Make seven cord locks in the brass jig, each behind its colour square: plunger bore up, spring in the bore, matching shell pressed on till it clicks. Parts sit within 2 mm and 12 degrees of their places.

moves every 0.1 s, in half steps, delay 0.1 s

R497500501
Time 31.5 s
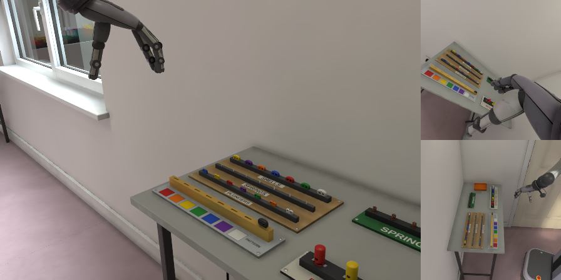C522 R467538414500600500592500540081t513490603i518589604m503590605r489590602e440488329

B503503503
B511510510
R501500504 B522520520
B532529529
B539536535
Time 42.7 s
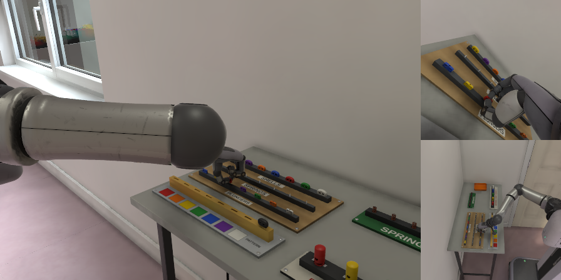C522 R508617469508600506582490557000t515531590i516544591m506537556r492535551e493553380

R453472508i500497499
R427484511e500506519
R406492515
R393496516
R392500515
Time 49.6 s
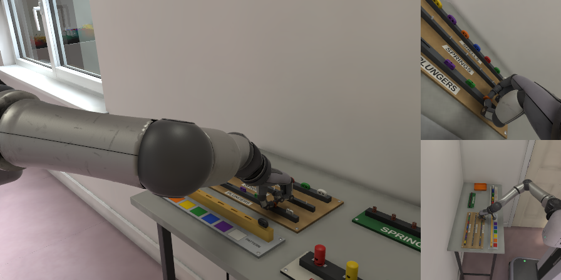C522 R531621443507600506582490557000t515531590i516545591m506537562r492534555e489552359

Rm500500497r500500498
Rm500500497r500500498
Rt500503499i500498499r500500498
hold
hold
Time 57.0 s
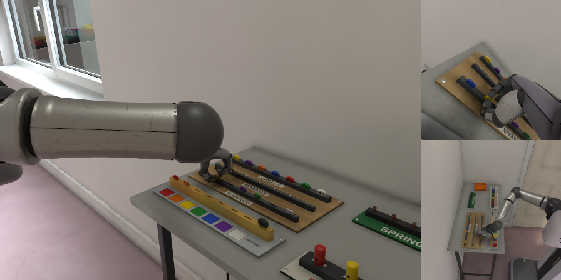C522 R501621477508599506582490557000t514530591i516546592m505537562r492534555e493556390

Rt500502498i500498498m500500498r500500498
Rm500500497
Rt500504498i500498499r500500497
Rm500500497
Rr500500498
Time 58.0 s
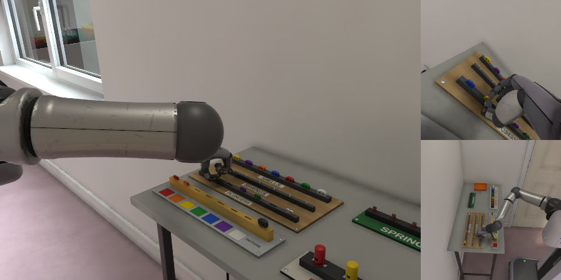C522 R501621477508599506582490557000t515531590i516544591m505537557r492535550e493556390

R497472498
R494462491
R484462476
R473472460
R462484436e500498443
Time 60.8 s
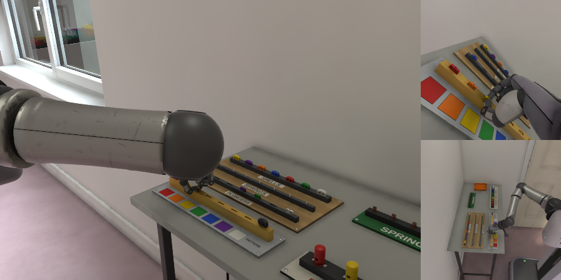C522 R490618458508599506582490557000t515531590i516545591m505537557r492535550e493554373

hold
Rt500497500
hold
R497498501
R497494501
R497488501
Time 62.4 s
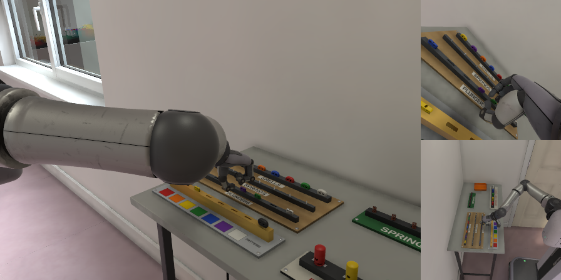C522 R516615453508599506582490557004t515528590i515552591m505536562r492534555e491551364

R551510490
R529514495498500499500
R511512497
hold
hold
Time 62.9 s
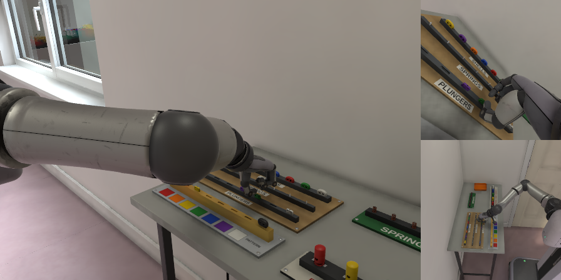C522 R523617451508600506582490557004t515528590i515552591m505536562r492534555e491551365

hold
R499508502
R499516502
R499518502
R497514501
hold
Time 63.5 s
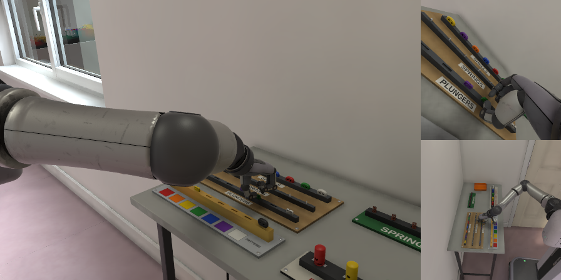C522 R523620452508600506582490557004t515528590i515552591m505536562r492534555e491552365

hold
hold
Rt500504500i500496500
hold
Rt500504500i500495500
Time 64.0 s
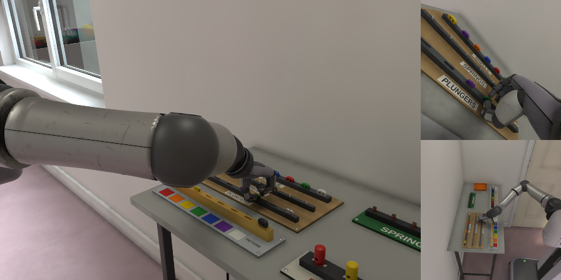C522 R523621452508599506582490557000t515530590i515549592m505536562r492534555e491552365

Rt500503500i501495500
Ri501495500
Rt500503500i501495500
Rt500500499i500499499
Rt501501498i500499498m500500498r500500498
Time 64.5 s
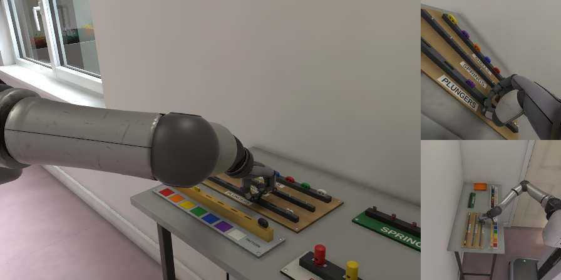C522 R523621452508599506582490557000t514532591i516545592m505536562r492534555e491552365

Rt500504498i500497498m500500497
Rr500500497
Rm500500497
Rt501503499r500500498
Rm500500498r500501498
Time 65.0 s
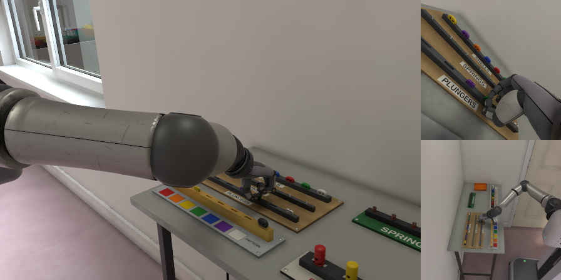C522 R523621452508599506582490557000t514532590i516545592m505537558r492534552e491552365

Rm500500498
hold
R499494502
R497486501
R494472501
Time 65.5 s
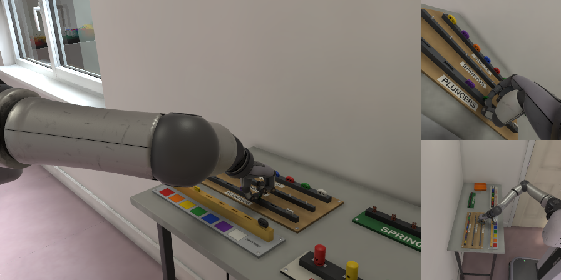C522 R523620452508600506582490557000t515532590i516545592m505537556r492535550e491552365

R488462500
R468462499
R443472497
R411484496e494506482
R387494496
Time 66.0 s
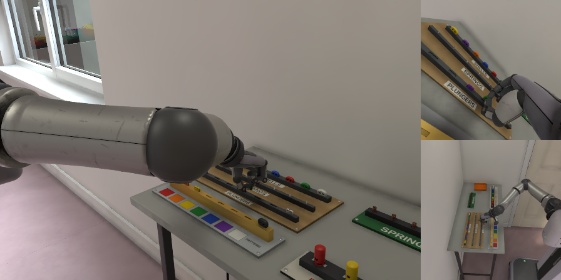C522 R515614451508599506582490557000t515532590i516545592m505537556r492535550e490550363

R390500495
R409506495
R438512497
R465514499
R483508501
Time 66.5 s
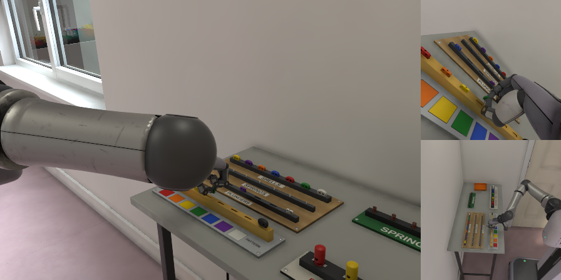C522 R497615450508599506582490557000t515532590i516545592m505537556r492535550e490552363

R492504502
hold
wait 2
R499504502
R499508502
R499510502
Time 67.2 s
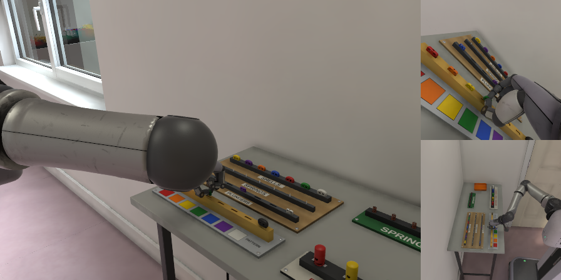C522 R496616450508599506582490557000t515532590i516545592m505537556r492535550e491552364

R500508500
hold
hold
hold
hold
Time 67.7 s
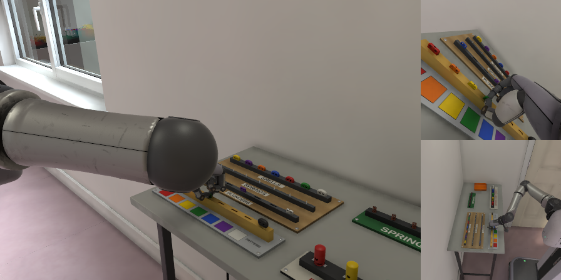C522 R496618450508600506582490557000t515532590i516545592m505537556r492535550e491553364

hold
Rt500502499i500498499
Rt500501500i500499500
Rt500498500i500502500
Rt500497500i500503500
Rt500496500i499504500
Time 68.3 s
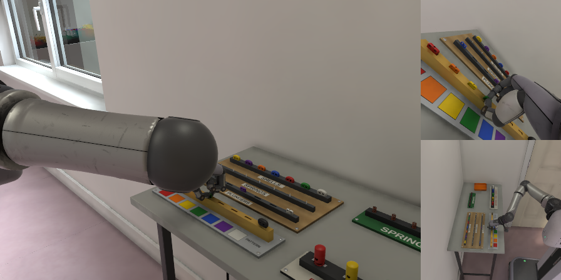C522 R497618450508599506582490557000t515531591i516546592m505537556r492535550e491553364

Rt500496500i499504500
Rt500499500i499504500m500500502r500499502
Rm500501503r500499504
Rm500500505r500499504
Rm500500502
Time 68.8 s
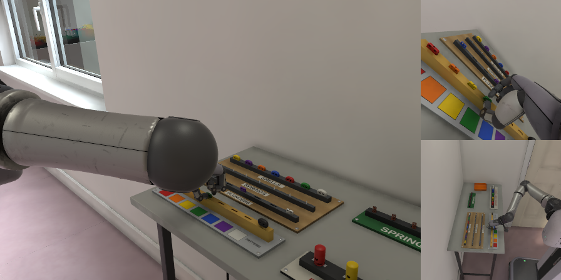C522 R497618450508599506582490557004t515528591i515551592m505537558r492534553e491553364

R497496501m500500502r500500502
R497490501m500500502
R498484503t500499500
R497480508
R496484521
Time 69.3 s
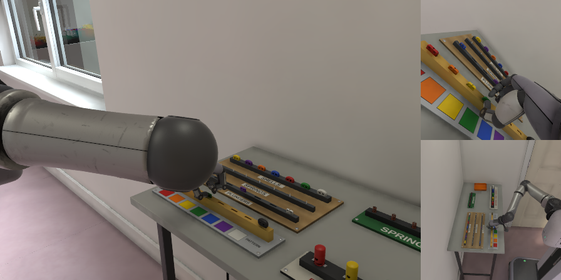C522 R497616450508599506582490557004t515528591i515552592m505536562r492534556e491552364

R495490542
R495496568
R493498595e516512592
R490498614
R488500622
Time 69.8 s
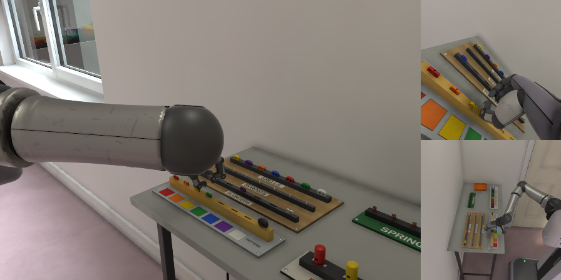C522 R496615465508600506582490557004t515527591i515552592m505536562r492534556e493553379

R489500616
R491504598
R492508570
R494514543
R496514521
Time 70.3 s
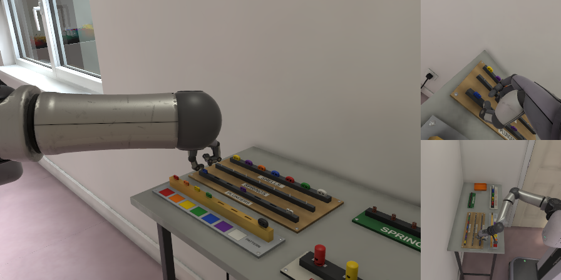C522 R494616485508600505582490557004t515527591i515552592m505536562r492534556e492554398

hold
R499502502
hold
hold
R497508501
R497516501
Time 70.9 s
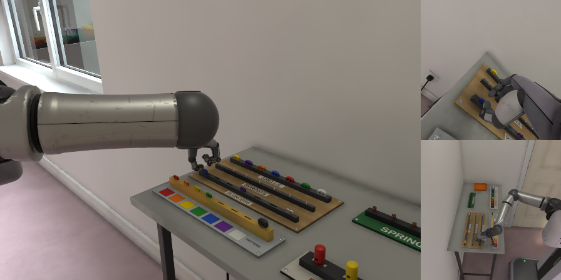C522 R494617486508599506582490557004t515527591i515552592m505536562r492534556e491555399

R497520501
R499516502e498516499
hold
hold
hold
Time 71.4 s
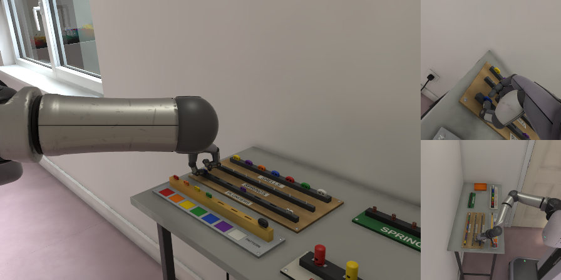C522 R494621486508600506582490557004t515527591i515552592m505536562r492534556e491557400

Rt500504500i501495500
Rt500505500i501494500
hold
Rt500503500i501494499
Rt500499500i500499499
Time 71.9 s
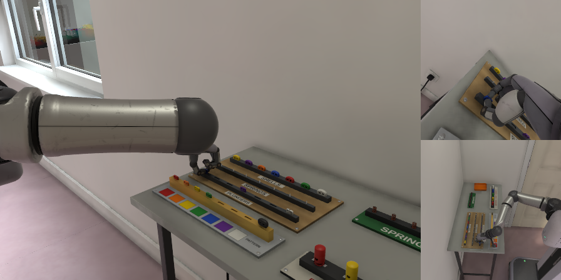C522 R494621486508599506582490557000t515532591i516546592m505536562r492534556e491557400

Rt500501498i500497498m500500499r500500499
Ri500498498m500500497r500500497
Rt500503498
Rm500500497
Rm500500497r500500498
